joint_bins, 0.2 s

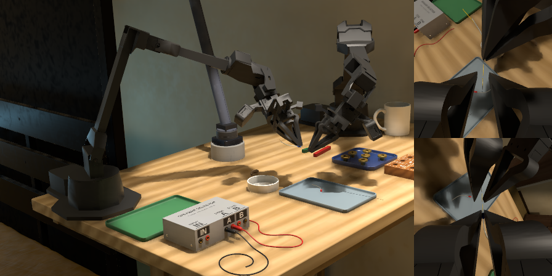R joints 72 23 89 134 -65 28, 339 -54 121, 67 -5 -74, 65 -44 62, 3. L joints 46 41 59 40 72 84, 369 -28 106, -31 -55 -77, -76 63 -14, 17. Camera 1412 -1141 565, -77 58 -27, 61 79 -6

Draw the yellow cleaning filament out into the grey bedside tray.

128 128 128 128 128 128 0 129 128 128 128 127 128 66
